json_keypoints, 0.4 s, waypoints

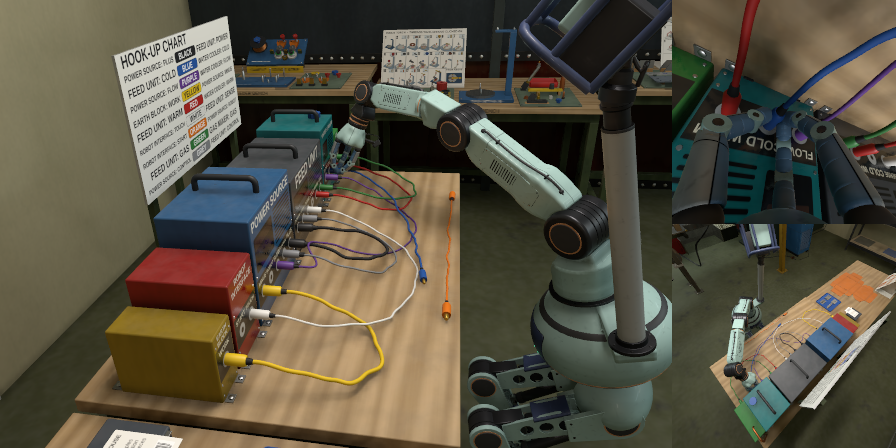R 614 -377 81, 41 13 -90, -2 99 14, 6, tips 0 -23 145, 6 2 148, -3 1 146. Base. Camera 279 1212 719, 19 -87 -46, -98 -19 -5
{"arm": {"points": [565.4, -393.0, 189.7, 614.6, -389.9, 79.5, 614.1, -364.0, 83.2], "thumb": [0.0, -23.4, 145.1], "index": [6.1, 1.7, 147.8], "middle": [-3.1, 1.4, 146.3]}, "base": [0.0, 0.0, 0.000]}

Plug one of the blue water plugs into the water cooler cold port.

{"arm": {"points": [570.7, -392.8, 188.6, 621.0, -402.8, 77.0, 619.8, -350.5, 84.3], "thumb": [0.0, 2.6, 131.5], "index": [-31.0, -18.2, 112.3], "middle": [30.1, -17.0, 112.7]}}
